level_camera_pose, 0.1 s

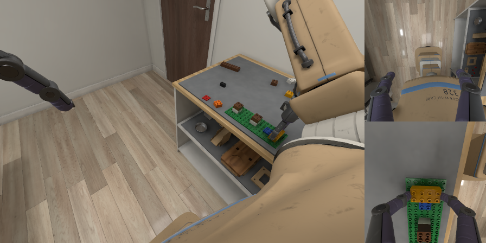R 378 471 365, 0 100 0, -78 0 -62, 56, tips 0 -36 145, 0 37 146. L -198 113 88, 0 100 0, 79 0 62, 126, tips 0 75 146, 0 -74 147. Base. Head -38 48. Camera 512, 0 74 67, 100 0 0
R594618341500600500422500438056t500500500i500500500 L450528272500600500579500562126t500500500i500500500 B500500500 E500500

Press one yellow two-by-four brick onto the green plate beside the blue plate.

R594621341500600500422500438041t500537486i500448476
